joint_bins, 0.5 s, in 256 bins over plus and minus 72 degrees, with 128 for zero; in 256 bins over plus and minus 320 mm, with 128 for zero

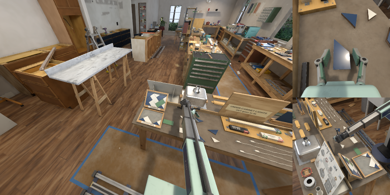R joints -3 76 184 173 -48 -94 -68, 796 -128 834, -20 -75 -63, -97 25 0, 65. Torso joints 688. Base. Camera 35 196 1685, 71 23 -66, 31 -95 0

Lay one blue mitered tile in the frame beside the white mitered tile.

128 128 128 128 128 128 128 174 128 128 128 128
